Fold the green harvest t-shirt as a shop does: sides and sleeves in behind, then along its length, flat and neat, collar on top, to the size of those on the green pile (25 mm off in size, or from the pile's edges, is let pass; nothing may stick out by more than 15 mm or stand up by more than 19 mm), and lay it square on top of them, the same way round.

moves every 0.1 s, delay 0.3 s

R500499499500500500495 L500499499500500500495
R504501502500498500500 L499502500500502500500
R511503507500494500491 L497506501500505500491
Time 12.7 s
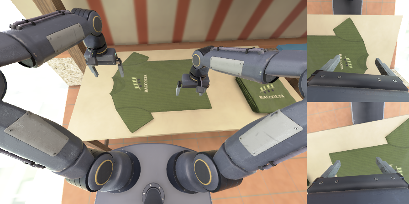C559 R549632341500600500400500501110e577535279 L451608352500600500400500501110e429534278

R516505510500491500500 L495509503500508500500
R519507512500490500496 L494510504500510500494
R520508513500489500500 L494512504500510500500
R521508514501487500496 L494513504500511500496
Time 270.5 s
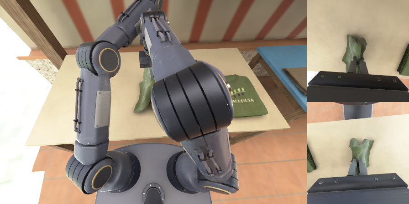C559 R503608349501600500400500493007e515538272 L501609388500600500600500508008e465558319

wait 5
R501488497 L500488497
R502478496500499501500 L499477496501500500500
R502474494e505496495 L500473494
R502476493500499500500 L500476493500499500500
R502477492500497499500 L498477492500497500500
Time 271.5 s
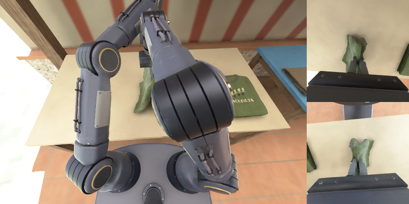C559 R503607349501600500400501493007e516538272 L501607388500600500600500508008e465558318

R504477491500495499500 L496477490500495500500
R506476490500492500500 L495476488500493500500
R507478490500491500500 L494478488500491500500
R506483492500490500500 L493483489500490500500
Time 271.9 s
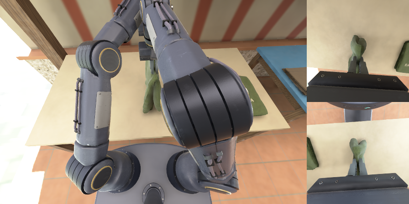C559 R504596346500600500400500490007e519536269 L500597386500600500600500510008e466556317

R506487494500489500500 L492487490500489500500
R507491497500488500500 L492491492500488500500
R507495499500487499500 L492494493500488499500
R508496500501486499500 L489496493500486499500
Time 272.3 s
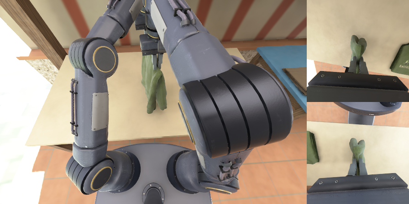C559 R507587343500600500403500477007e524533267 L497588381500600500597500522008e465552314

R509496501501484499500e506499501 L488496491501484499500
R509496502501482498500 L488496490501482498500
R509496503501482498500 L488496490501482498500
R508497505502482498500 L488497490501482498500
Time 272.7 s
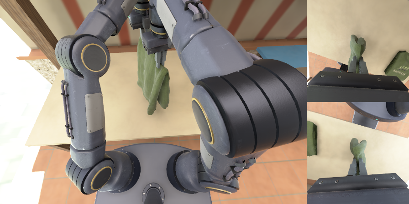C559 R510584343501600501410501456007e529532266 L493585378501600501590499544008e459547308

R508498506502482498500 L489498490502482498500
R506499506502482498500 L489498490502483499500
R506499507502483499500 L491498490502483499500
R506499507502484499500 L492499490502484499500
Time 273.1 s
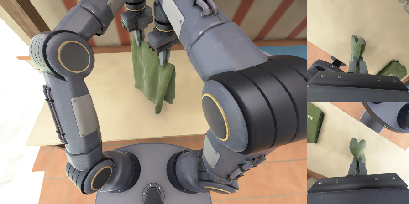C559 R514583345503600503426505433007e533531268 L488583374504600503575495566008e453541301

R505499507502485499500 L493499490501485499500
R504499507502486499500 L493499491501485499500
R503499508502486499500e499501505 L494499491502486499500
R502499508502486499500 L495499491502487499500
